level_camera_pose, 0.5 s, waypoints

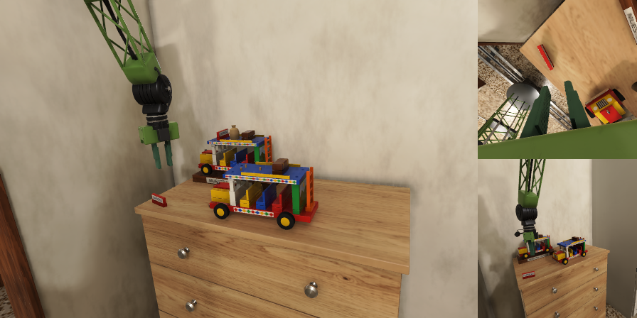R -258 257 893, 0 100 0, 82 0 58, 26. Base. Camera 391, -2 27 96, 100 8 0
R436564473500600500582500558026 B500500500

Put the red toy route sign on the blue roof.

R425584477501600500569500572026
